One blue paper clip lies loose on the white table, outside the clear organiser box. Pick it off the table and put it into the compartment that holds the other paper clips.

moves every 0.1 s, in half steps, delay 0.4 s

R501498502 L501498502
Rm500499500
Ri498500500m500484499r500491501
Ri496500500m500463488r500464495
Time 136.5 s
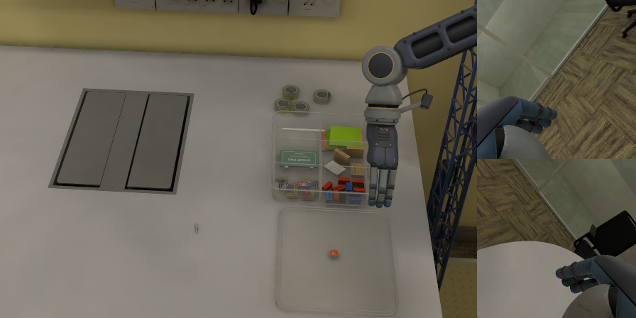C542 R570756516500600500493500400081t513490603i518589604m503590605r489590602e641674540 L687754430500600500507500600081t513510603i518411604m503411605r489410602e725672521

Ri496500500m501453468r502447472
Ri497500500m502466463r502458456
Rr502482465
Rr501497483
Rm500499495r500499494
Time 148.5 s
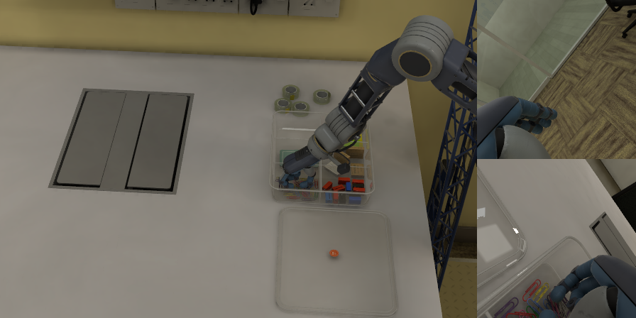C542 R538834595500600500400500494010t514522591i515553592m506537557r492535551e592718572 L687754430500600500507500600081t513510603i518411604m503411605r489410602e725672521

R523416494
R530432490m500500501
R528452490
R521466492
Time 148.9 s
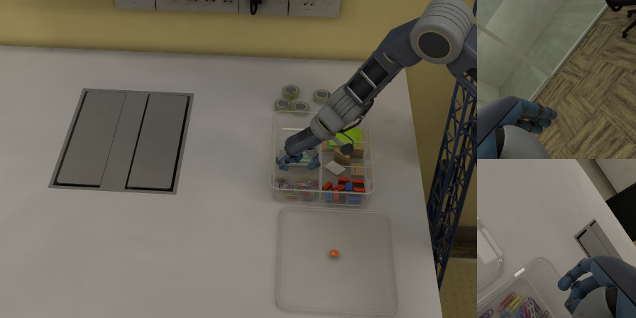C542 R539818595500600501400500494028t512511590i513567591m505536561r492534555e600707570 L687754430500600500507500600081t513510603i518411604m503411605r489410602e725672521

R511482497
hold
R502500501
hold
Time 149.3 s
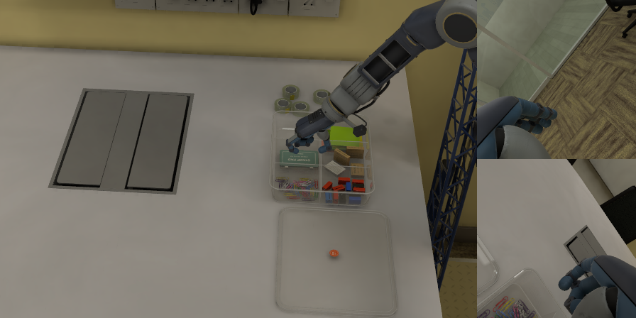C542 R544805592500600500400500494029t513511591i513568591m505536562r492534555e609695566 L687754430500600500507500600081t513510603i518411604m503411605r489410602e725672521

hold
hold
hold
hold
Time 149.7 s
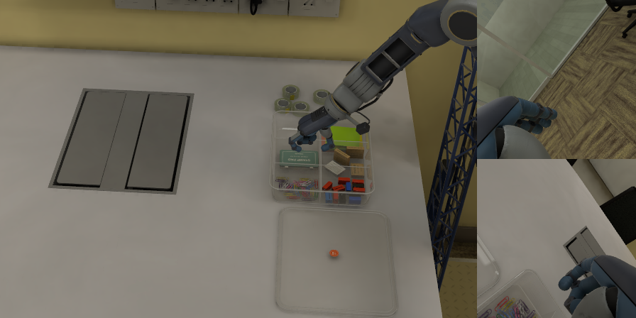C542 R545803592500600500400500494029t513511591i513568591m505536562r492534555e611694565 L687754430500600500507500600081t513510603i518411604m503411605r489410602e725672521

hold
hold
hold
hold
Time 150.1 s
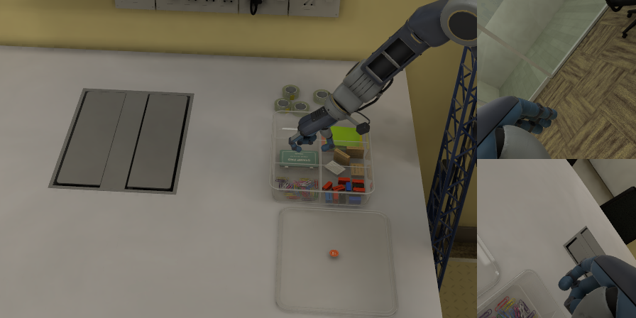C542 R545803592500600500400500494029t513511591i513568591m505536562r492534555e611694565 L687754430500600500507500600081t513510603i518411604m503411605r489410602e725672521

hold
hold
hold
hold
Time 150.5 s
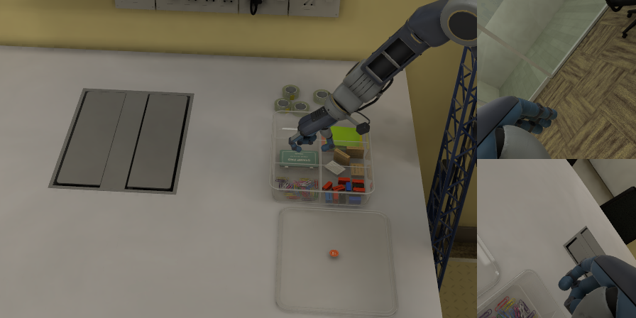C542 R545803592500600500400500494029t513511591i513568591m505536562r492534555e611694565 L687754430500600500507500600081t513510603i518411604m503411605r489410602e725672521

done
